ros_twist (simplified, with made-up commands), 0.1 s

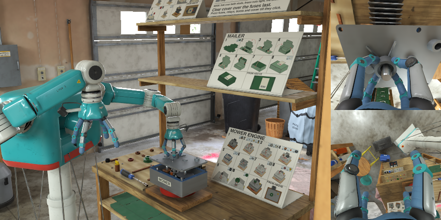R 389 -325 443, 0 1 -100, 0 100 1, 126, tips 0 -73 123, 72 0 123, 0 72 123, -72 0 123. L 456 271 208, 4 -3 -100, 96 26 3, 38, tips 0 25 123, 26 0 123, 0 -27 122, -26 0 122. Base. Camera 906 -1187 751, -31 93 -21, 95 32 -2

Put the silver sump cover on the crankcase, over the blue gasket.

right_twist: {linear: {x: 0.000, y: 0.000, z: 0.000}, angular: {x: 0.00, y: 0.00, z: 0.00}}
right_gripper: {position: 0.126}
right_thumb: {thumb_x: 0.000, thumb_y: 0.000, thumb_z: 0.000}
right_index: {index_x: 0.000, index_y: 0.000, index_z: 0.000}
right_middle: {middle_x: 0.000, middle_y: 0.000, middle_z: 0.000}
right_ring: {ring_x: 0.000, ring_y: 0.000, ring_z: 0.000}
left_twist: {linear: {x: 0.003, y: 0.007, z: -0.052}, angular: {x: 0.00, y: 0.00, z: 0.00}}
left_gripper: {position: 0.023}
left_thumb: {thumb_x: 0.000, thumb_y: 0.000, thumb_z: 0.000}
left_index: {index_x: 0.000, index_y: 0.010, index_z: 0.000}
left_middle: {middle_x: 0.000, middle_y: 0.000, middle_z: 0.000}
left_ring: {ring_x: 0.000, ring_y: 0.000, ring_z: 0.000}
cmd_vel: {linear: {x: 0.000, y: 0.000}, angular: {z: 0.00}}
